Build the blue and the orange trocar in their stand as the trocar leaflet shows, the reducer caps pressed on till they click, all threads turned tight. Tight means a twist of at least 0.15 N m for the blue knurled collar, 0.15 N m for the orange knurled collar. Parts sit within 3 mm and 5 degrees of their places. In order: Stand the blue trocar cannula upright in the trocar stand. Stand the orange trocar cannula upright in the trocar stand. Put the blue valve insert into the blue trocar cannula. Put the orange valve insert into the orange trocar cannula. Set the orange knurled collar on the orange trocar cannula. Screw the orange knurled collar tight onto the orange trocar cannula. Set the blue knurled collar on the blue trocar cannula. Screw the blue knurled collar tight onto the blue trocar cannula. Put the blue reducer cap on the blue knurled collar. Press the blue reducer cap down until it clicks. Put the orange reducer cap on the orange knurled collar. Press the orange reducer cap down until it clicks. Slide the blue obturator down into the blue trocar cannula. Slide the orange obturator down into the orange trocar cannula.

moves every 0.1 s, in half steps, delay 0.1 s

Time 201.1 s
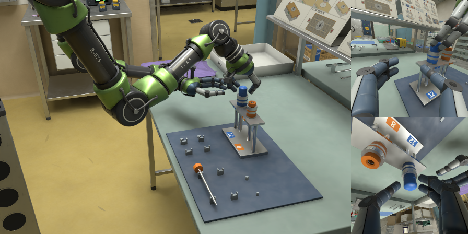C530 R551630524521590538416497554037t500473645i512527647m488526647e460611464 L536643550596500473473500404045t500531645i512470646m488470646e413609552

R489450490490494502500t500503499i500497499m500497499
R480450478476488504500t500499500i500499500m500499500
R458464455456480507500t500503500i500498500m500497500
R439488435442474508500t500506499i500496499m500496499
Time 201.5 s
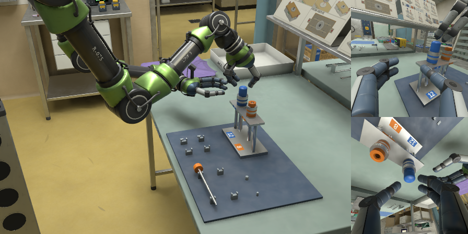C530 R550623523519592534414499552034t500474645i512525646m488525646e462610466 L536643550596500473473500404045t500531645i512470646m488470646e413609552

R425516420433470510500i500495499m500495499
R421534412429470511500t500498500i500501500m500502500
R421546414427468512500t500496501i500503501m500503501
R424552416425468512500
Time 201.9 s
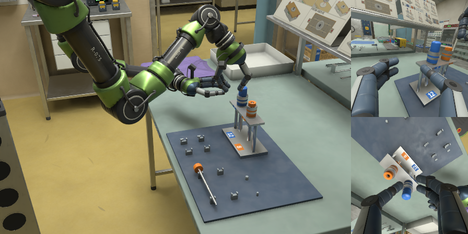C530 R539624510512599502407511535027t500478644i512522646m488522646e458611465 L536643550596500473473500404045t500531645i512470646m488470646e413609552

R425560420425468514500
R427564421425468514500
R427570421427468512500
R427576421427468512500
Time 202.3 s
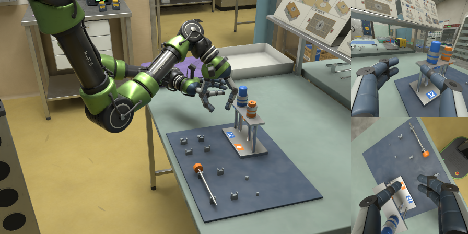C530 R527634495509592462402514511033t500474645i512525647m488524647e448615460 L536643550596500473473500404045t500531645i512470646m488470646e413609552

R428586423429468511500
R430594426429468511500
R444596440436472509500
R458592455447476509500
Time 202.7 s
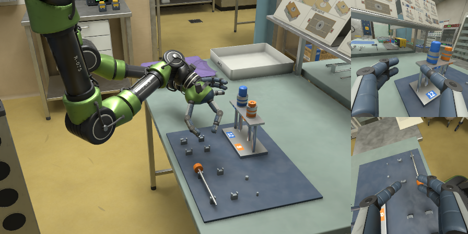C530 R515647481514569429401508488033t500474645i512525647m488525647e437618450 L536643550596500473473500404045t500531645i512470646m488470646e413609552

R475576475467486506500
R487556489
R495532497
hold
